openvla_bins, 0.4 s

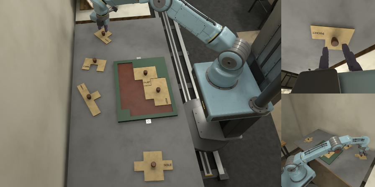R -203 -369 1242, 0 52 86, -89 -39 24, 34. Base. Camera 921, 0 -52 -85

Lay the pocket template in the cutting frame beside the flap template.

126 132 136 126 128 128 119 128 128 128
